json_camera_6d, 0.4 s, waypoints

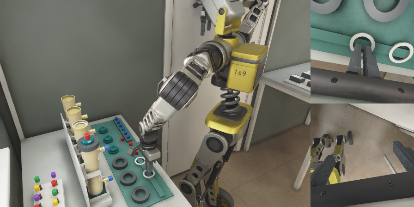R 298 -429 1367, 1 84 54, 47 -48 74, 110. L -26 269 963, -1 88 48, -47 -43 77, 6. Base. Camera 1503, 1 -88 -48
{"right": {"position": [0.298, -0.429, 1.367], "rotation": [-0.885, -0.246, 0.396, 0.466, -0.483, 0.741], "gripper": 0.110}, "left": {"position": [-0.026, 0.269, 0.963], "rotation": [-0.883, 0.219, -0.415, -0.469, -0.428, 0.772], "gripper": 0.006}, "base": [0.000, 0.000, 0.000]}

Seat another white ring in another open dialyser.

{"right": {"position": [0.297, -0.429, 1.367], "rotation": [-0.884, -0.245, 0.397, 0.466, -0.484, 0.740], "gripper": 0.110}, "left": {"position": [-0.026, 0.286, 0.972], "rotation": [-0.883, 0.213, -0.419, -0.470, -0.432, 0.770], "gripper": 0.008}, "base": [0.000, 0.000, 0.000]}
